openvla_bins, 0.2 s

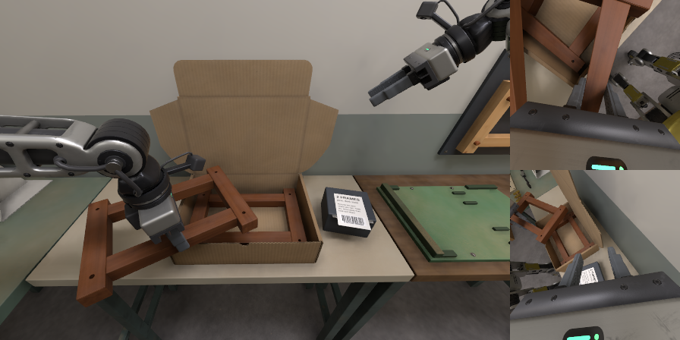R 273 -167 455, -66 41 63, 36 -57 74, 46. L -148 129 395, 12 75 65, 49 52 -70, 34. Base. Head 0 37. Camera 1348, 0 -80 -61

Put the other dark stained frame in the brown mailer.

128 128 128 128 128 128 107 157 124 136 127 161 153 55 128 128 128 128 128
